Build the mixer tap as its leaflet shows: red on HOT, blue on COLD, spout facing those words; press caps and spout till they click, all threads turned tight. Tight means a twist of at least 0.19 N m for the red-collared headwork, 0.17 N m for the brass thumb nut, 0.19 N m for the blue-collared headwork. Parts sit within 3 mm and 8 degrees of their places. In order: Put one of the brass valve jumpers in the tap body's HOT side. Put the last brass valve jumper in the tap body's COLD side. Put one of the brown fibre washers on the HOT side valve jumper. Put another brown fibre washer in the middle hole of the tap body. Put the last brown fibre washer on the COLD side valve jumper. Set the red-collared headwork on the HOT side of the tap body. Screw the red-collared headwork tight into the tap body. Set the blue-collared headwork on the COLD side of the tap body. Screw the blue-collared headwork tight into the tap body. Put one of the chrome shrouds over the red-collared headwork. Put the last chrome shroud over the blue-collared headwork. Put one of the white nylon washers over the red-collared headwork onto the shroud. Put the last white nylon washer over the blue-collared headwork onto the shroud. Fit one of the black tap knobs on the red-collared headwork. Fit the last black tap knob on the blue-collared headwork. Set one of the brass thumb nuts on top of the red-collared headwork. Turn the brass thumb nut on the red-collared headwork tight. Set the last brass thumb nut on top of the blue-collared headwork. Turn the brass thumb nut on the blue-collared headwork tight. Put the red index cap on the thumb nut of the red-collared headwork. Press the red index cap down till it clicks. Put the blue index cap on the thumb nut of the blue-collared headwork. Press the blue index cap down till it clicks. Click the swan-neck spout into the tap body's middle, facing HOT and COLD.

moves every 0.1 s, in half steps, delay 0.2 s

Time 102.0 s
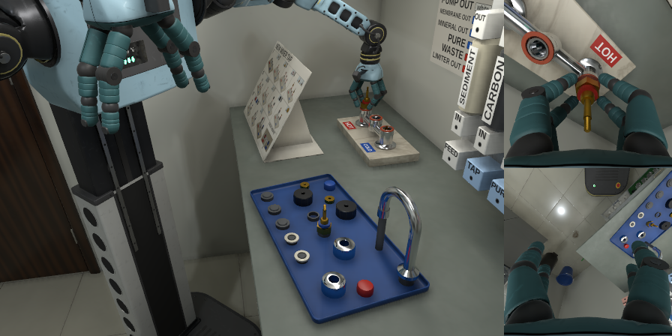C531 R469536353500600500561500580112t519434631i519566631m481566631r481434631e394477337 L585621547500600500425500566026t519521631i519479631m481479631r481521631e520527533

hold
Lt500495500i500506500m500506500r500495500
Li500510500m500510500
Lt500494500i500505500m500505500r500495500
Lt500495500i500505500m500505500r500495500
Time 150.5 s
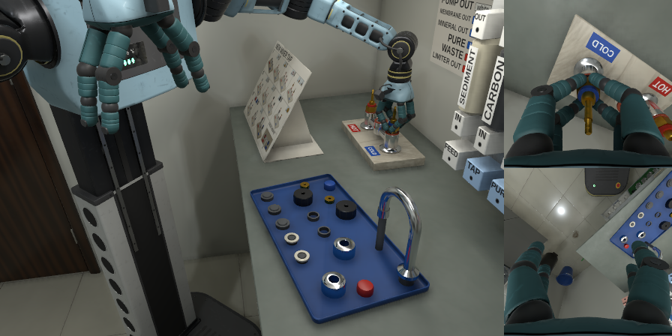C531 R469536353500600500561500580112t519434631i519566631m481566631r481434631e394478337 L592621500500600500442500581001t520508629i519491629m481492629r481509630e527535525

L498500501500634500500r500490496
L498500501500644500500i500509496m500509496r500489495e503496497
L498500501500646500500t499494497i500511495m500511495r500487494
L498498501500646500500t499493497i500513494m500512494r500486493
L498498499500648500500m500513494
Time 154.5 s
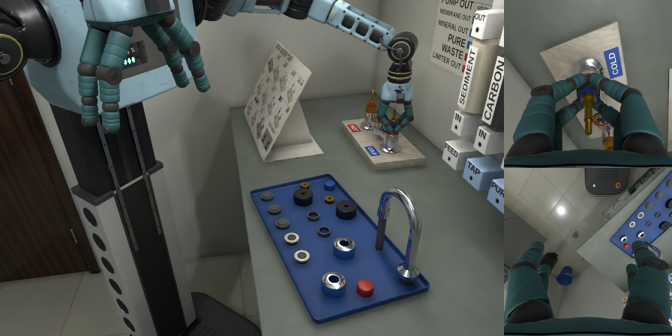C531 R469536353500600500561500580112t519434631i519566631m481566631r481434631e394478337 L592621500500600500403500524001t520508629i519491629m481492629r481509630e527535525

L496500499t499497498i500508496m500508496r500491496
Lt499503500i500501499m500500499r500499499
Lt499510502i500492501m500491501r500508501
Lt499512502i500489502m500488502r500511501
Lt499512502i500488502m500487502r500512502
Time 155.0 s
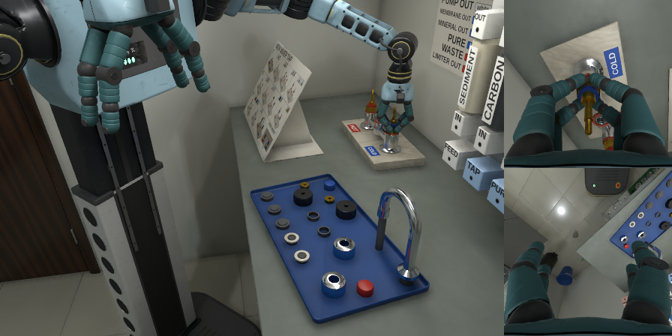C531 R469536353500600500561500580112t519434631i519566631m481566631r481434631e394478337 L592621500500600500403500524004t520510629i519490629m481491629r481510630e527535525

L496498499t499506500m500490501r500509501
Lt500501500i500497500m500496500r500504500
Lm500499500r500501500
L498496499500476500500t500499500i500501500m500501500r500499500
L498494499500434500500
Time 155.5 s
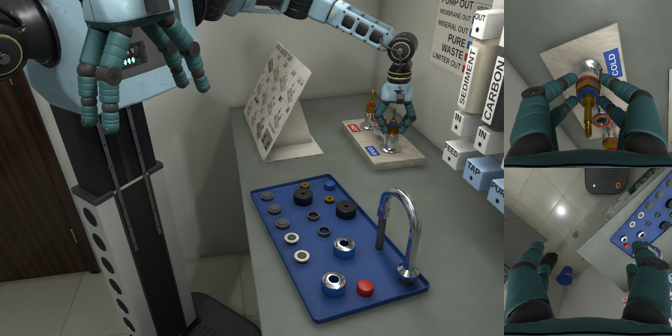C531 R469536353500600500561500580112t519434631i519566631m481566631r481434631e394478337 L592622500500600500403500524027t519522631i519478631m481478631r481522631e527535525

L498492499500392500500m500501500
L496494499500366500500
L496496499500356500500
L496498499500352500500
L498498501500352500500
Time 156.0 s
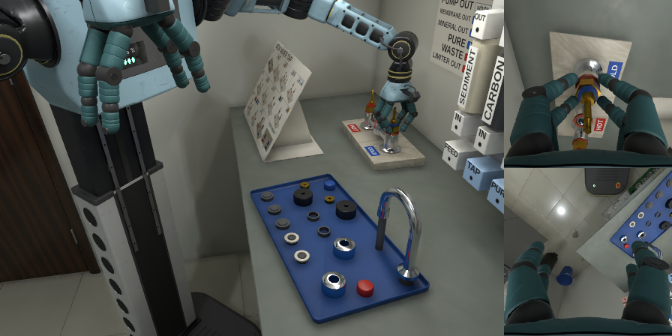C531 R469536353500600500561500580112t519434631i519566631m481566631r481434631e394478337 L592621500500600500405500470026t518521631i519479631m481479631r481521631e527535525

L498498501500350500500
L498498499500350500500
L496498499502350501500
L496498499502352501500
L496498499502352501500
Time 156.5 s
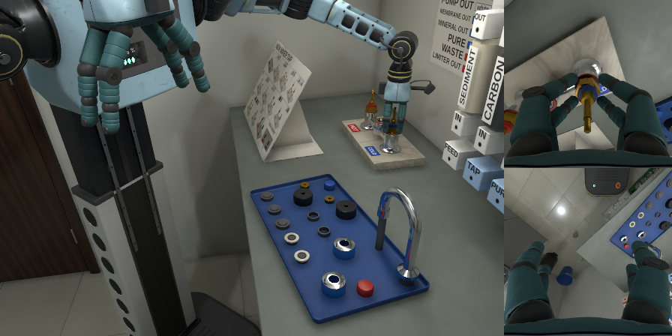C531 R469536353500600500561500580112t519434631i519566631m481566631r481434631e394478337 L592621500500600500474500403026t518521631i519479631m481479631r481521631e527535525

L498498499501352498500
L498498499501350498500
L498496499501350498500
L496498499500350500500e505494497
L496498501500350500500
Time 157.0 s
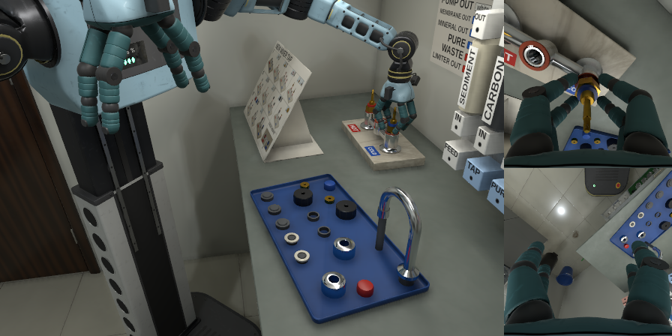C531 R469536353500600500561500580112t519434631i519566631m481566631r481434631e394478337 L592621500500600500568500426026t518521631i519479631m481479631r481521631e527535525

L498498499500352500500
L498496501500352500500
L498498499500352500500
L498498499500350500500
L496498499500350500500
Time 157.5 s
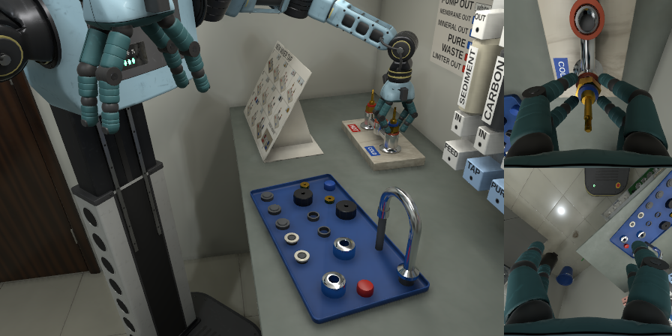C531 R469536353500600500561500580112t519434631i519566631m481566631r481434631e394478337 L592621500500600500598500518026t518521631i519479631m481479631r481521631e527534525

L496498499500350500500
L496498499500350500500
L498498501500352500500
L498498501500352500500
L498498501500376500500
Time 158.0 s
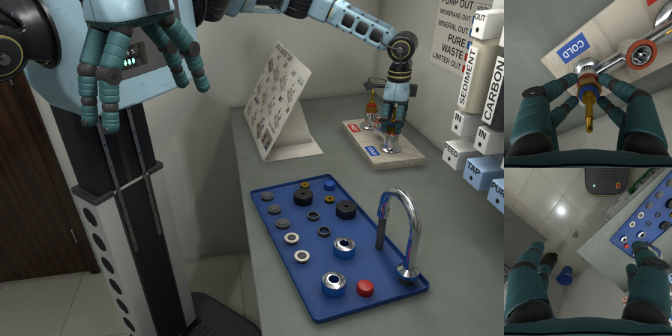C531 R469536353500600500561500580112t519434631i519566631m481566631r481434631e394478337 L592621500500600500537500593026t518521631i519479631m481479631r481521631e527534525

L498498499500418500500
L498498499500458500500
hold
hold
hold
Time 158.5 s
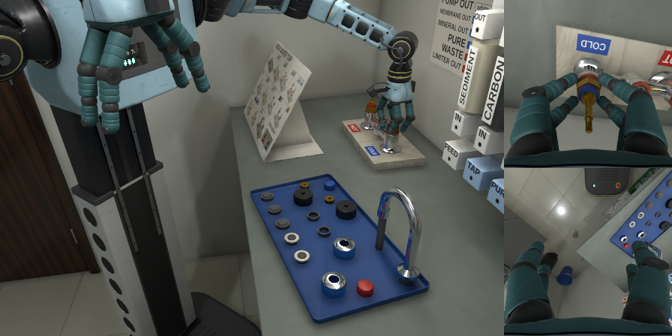C531 R469536353500600500561500580112t519434631i519566631m481566631r481434631e394478337 L592621500500600500473500596026t518521631i519479631m481479631r481521631e527534525

hold
Lt500495500i500505500m500510500r500495500
hold
Lt500495500i500505500m500505500r500495500
Lt500495500i500505500m500504500r500495500
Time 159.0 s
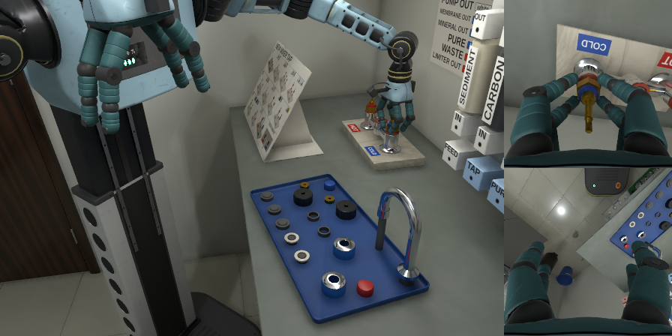C531 R469536353500600500561500580112t519434631i519566631m481566631r481434631e394478337 L592621500500600500472500596021t518519631i519481631m481483631r481519631e527534525

Lt500495500i500505500r500495500
Lt500490496i500516493m500517493r500484493
Lt500477488i500534479m500535478r500466479
Lt500473483i500538471m500540470r500461471
L496494499500524500500t500480488i500531479m500532477r500469479
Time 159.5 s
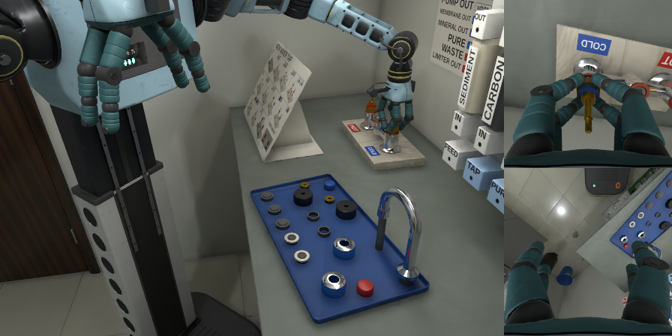C531 R469536353500600500561500580112t519434631i519566631m481566631r481434631e394478337 L592621500500600500472500596004t519511630i519490630m481491630r481511630e527534525

L496494501501568498500t499486492i500525484m500527482r500473483
L496494501500608500500t498490495i500521488m500523486r500477487
L496494501500634500500t498491496i500519490m500520488r500479489
L498494501500644500500t498493497i500517491m500519490r500481490
L498496501500648500500t498493497i500515492m500517491r500483491
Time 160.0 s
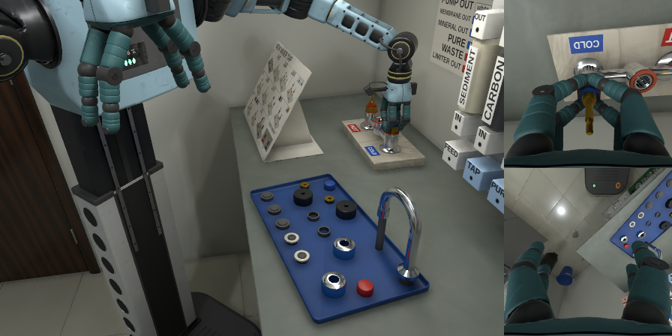C531 R469536353500600500561500580112t519434631i519566631m481566631r481434631e394478337 L592621500500600500508500600000t521506628i519493629m481493629r481510629e527534525

L498496501500650500500t498495498i500513493m500515492r500485493
L498496501500650500500t498496498i500511494m500513493r500487494
L498496501500650500500t498497499i500510495m500512494r500488495
L498496499500650500500t498498499i500509496m500511495r500490495
L498496499500650500500i500508496m500510495r500490496
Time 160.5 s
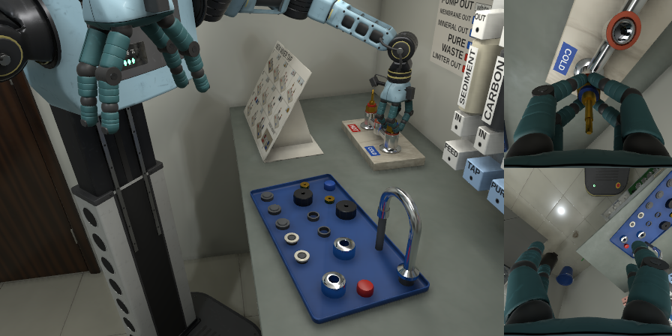C531 R469536353500600500561500580112t519434631i519566631m481566631r481434631e394478337 L592621500500600500588500548000t520507629i519492629m481492630r481510630e527535525

L498496499500650500500r500491496
L498496499498650499500i500507497
L498496499498650499500i500508496r500490496
L498496499498650499500i500509496m500511495
L499496498501650498500e505494497
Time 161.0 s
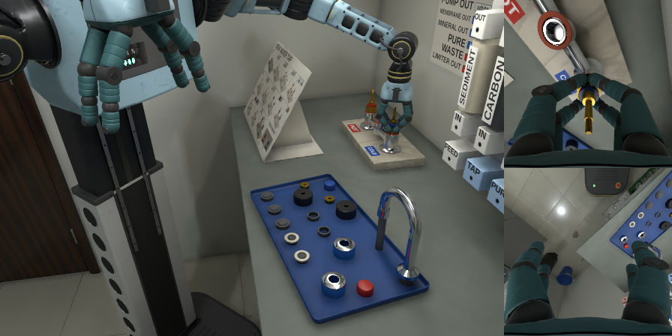C531 R469536353500600500561500580112t519434631i519566631m481566631r481434631e394478337 L592621500499600500587501451000t520508629i519491629m481492630r481511630e527535525

L499496498501648498500r500489495
L499496498500648500500
L497496497500648500500
L497496497500650500500
L497496497498650499500
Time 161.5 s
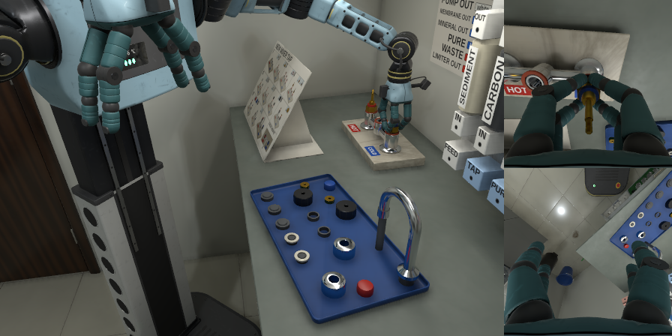C531 R469536353500600500561500580112t519434631i519566631m481566631r481434631e394478337 L592621500500600500506501400000t520508629i519491629m481492630r481510630e527534525

L497496497500650500500
L496496499500650500500
L496496499500650500500
L496496499500650500500
L494496498500650500500
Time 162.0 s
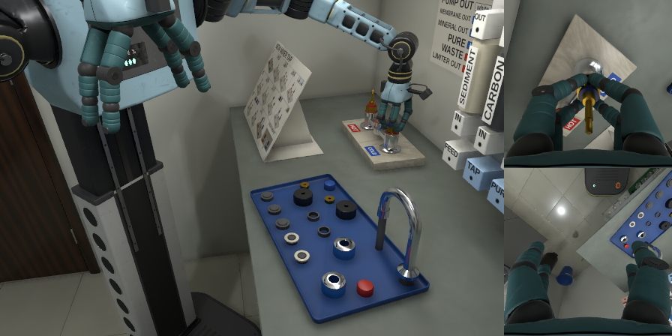C531 R469536353500600500561500580112t519434631i519566631m481566631r481434631e394478337 L592621500500600501418500442000t520508629i519491629m481492630r481510630e527534525

L494496498500626500500
L496496499500582500500
hold
hold
L496496499500504500500
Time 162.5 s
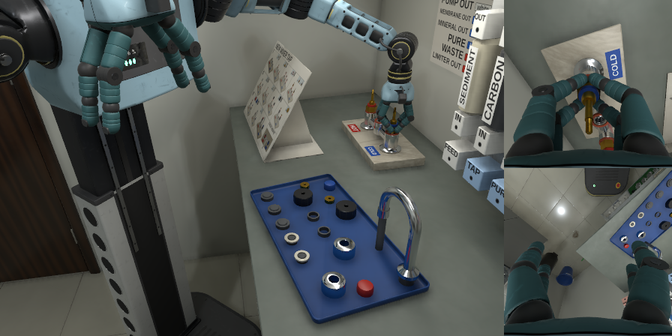C531 R469536353500600500561500580112t519434631i519566631m481566631r481434631e394478337 L592621500500600500402500521000t520508629i519492629m481492630r481510630e527534525

hold
hold
Lt499498499i500507496m500510495r500491496
Lt499504500i500500499m500501498r500499498
Lt499510502i500491502m500491501r500507501
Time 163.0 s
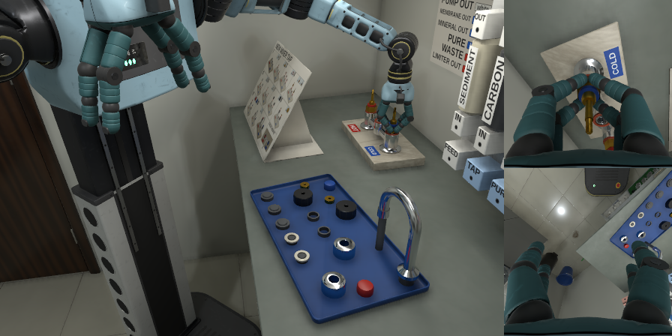C531 R469536353500600500561500580112t519434631i519566631m481566631r481434631e394478337 L592621500500600500403500525000t520508629i519492629m481492630r481510630e527535525

Lt499512502i500488502m500487501r500510501
Lt499511502i500487502m500487501r500511502
Lt500506501
Lt500502500i500497500m500497500r500503500
hold
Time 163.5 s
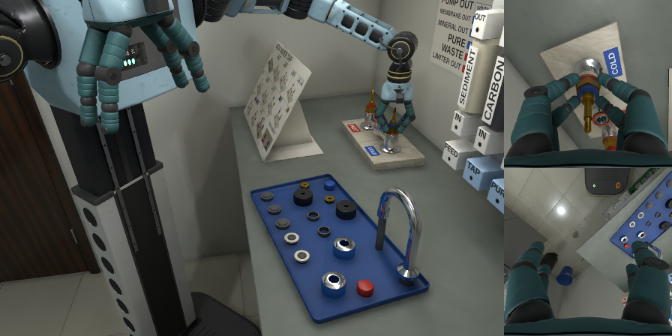C531 R469536353500600500561500580112t519434631i519566631m481566631r481434631e394478337 L592621500500600500403500525025t519521631i519480631m481480631r481520631e527535525

L498498501500476500500t500499500i500501500m500501500r500499500
L496496501500434500500
L496496501500392500500
L496496499500366500500
L498498499500356500500
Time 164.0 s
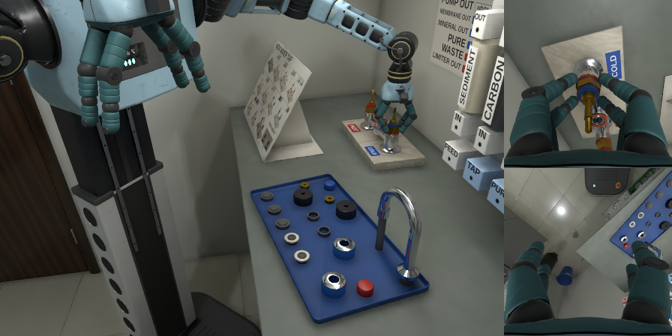C531 R469536353500600500561500580112t519434631i519566631m481566631r481434631e394478337 L592621500500600500400500507026t519521631i519479631m481479631r481521631e527535525

L498498499500352500500
L498498499500352500500
L496498499500352500500
L496498501500352500500
L496498501500350500500
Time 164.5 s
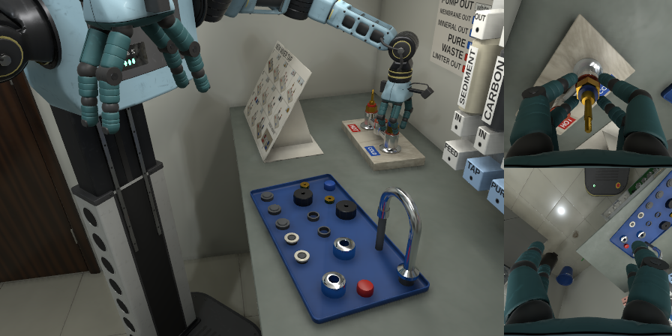C531 R469536353500600500561500580112t519434631i519566631m481566631r481434631e394478337 L592621500500600500438500422026t519521631i519479631m481479631r481521631e527535525

L498498501502350499500
L498498499502350501500
L498498499502352501500e501494496
L496498499500352500500
L496496499501352498500
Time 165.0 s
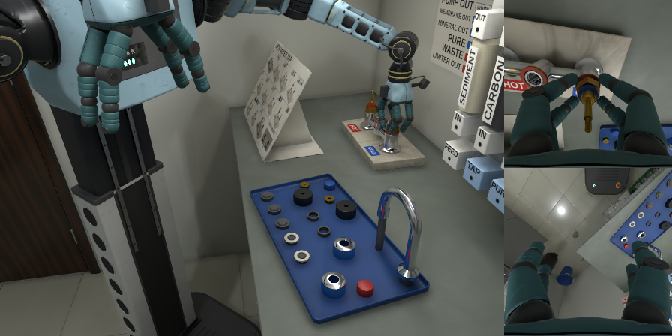C531 R469536353500600500561500580112t519434631i519566631m481566631r481434631e394478337 L592621500499600500533500406026t519521631i519479631m481479631r481521631e527535525

L496498499501350498500
L498496499500350500500
L498498499500350500500
L498498499500350500500
L496498499500352500500
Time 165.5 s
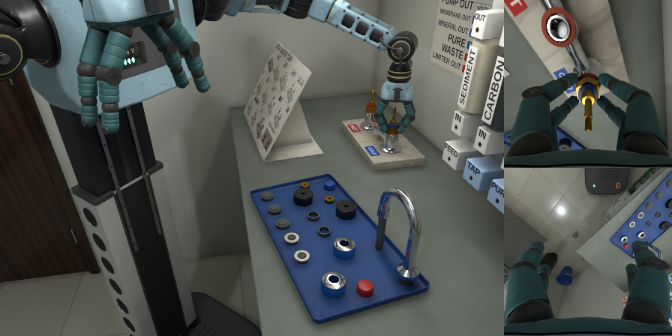C531 R469536353500600500561500580112t519434631i519566631m481566631r481434631e394478337 L592621500500600500597500477026t519521631i519479631m481479631r481521631e527534525

L496498499500352500500
L498498501500352500500
L498498501500350500500
L498498499500350500500
L498498499500350500500
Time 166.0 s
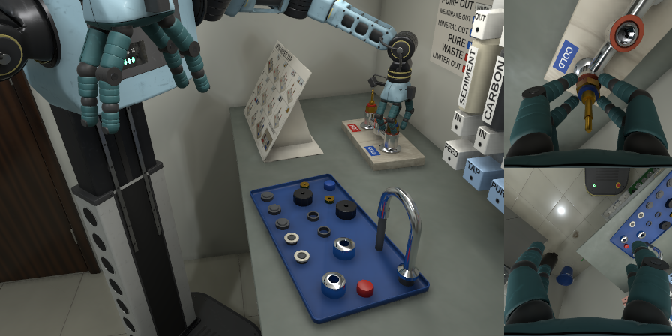C531 R469536353500600500561500580112t519434631i519566631m481566631r481434631e394478337 L592621500500600500572500570026t519521631i519479631m481479631r481521631e527534525

L496498499500352500500
L496498499500376500500
L496498499500418500500
hold
hold
